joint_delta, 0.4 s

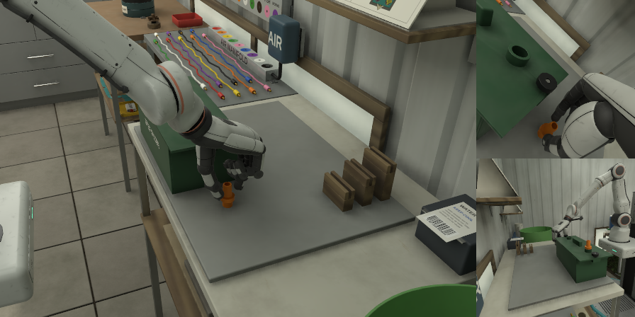R joints 12 6 129 54 24 -88, 577 -18 61, 3 1 -100, 95 30 3, 14, tips 21 42 176, 22 92 178, 9 62 106, -14 57 94, -31 55 85. Torso joints 458. Base. Camera 321 -763 612, 30 80 -52, 94 -35 0

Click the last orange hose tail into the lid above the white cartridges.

R499499501502499498493t500505500i500494500m500500500r500500500l500500500 B500500500
